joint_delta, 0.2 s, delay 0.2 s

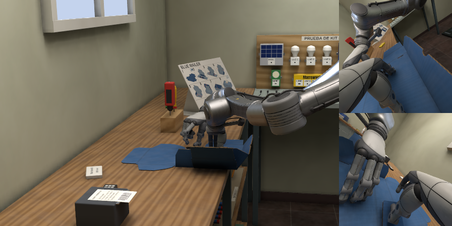R joints 42 21 -26 79 68 -51 -33, 759 -40 36, 21 36 -91, 46 79 42, 20, tips 16 27 122, 17 79 123, 6 47 80, -11 44 72. L joints 60 39 -68 95 82 -48 -20, 642 27 16, 2 -3 -100, -17 98 -4, 104, tips 9 10 133, 25 -112 135, 7 -113 136, -11 -113 132. Torso joints 719. Base. Camera 423 1776 566, 22 -95 -21, -98 -22 -3

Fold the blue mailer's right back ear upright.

R534543495541485420570504t499498500i500499500m500500500r500500500 L501490491484502492496499t501495502i500500500m499498501r500501500 T499 B500500500
